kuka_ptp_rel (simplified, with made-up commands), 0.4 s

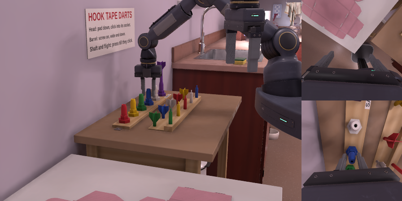R joints 1 52 -43 74 19 53 72, 525 -433 903, 0 0 -100, -94 35 0, 31. L joints -14 12 -13 94 -18 76 5, 431 270 1140, 0 0 -100, 0 -100 0, 110. Torso joints 571. Camera 781 1034 1266, -17 -95 -26, -98 18 0

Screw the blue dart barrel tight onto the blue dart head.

R: PTP_REL {A1 5.70, A2 -3.24, A3 11.69, A4 0.10, A5 -12.57, A6 -1.28, A7 -43.15}
